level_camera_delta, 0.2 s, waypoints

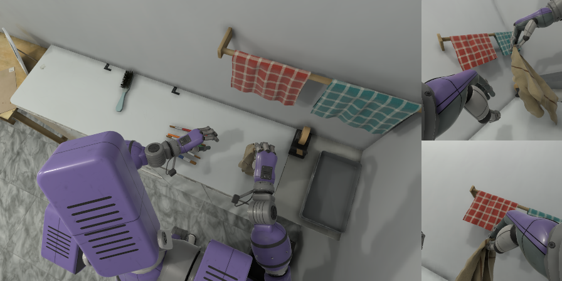R 90 869 306, -2 62 78, 23 -76 61, 0, tips 15 42 125, 22 51 126, 5 48 126, -13 47 121. L -79 982 368, 62 76 17, -63 62 -46, 35, tips 15 -22 125, 21 -71 126, 4 -71 125, -12 -72 121. Base. Camera 1965, -8 93 36, 100 8 0

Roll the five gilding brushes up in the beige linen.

R499499506502479499500t502521491i498487494m500493496r500500500 L505493512485508503501t500500500i500500499m500501500 B500500500
